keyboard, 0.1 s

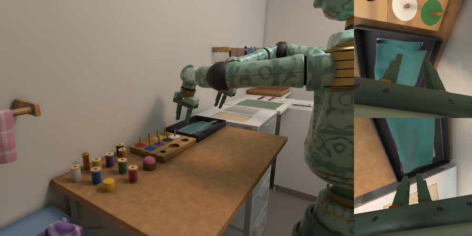R 212 257 1182, -26 94 20, -75 -33 57, 15. L 22 295 1050, -18 97 14, -77 -23 60, 42. Base. Camera 1238, 0 26 96, 100 1 0

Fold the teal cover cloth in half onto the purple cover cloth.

L> s1
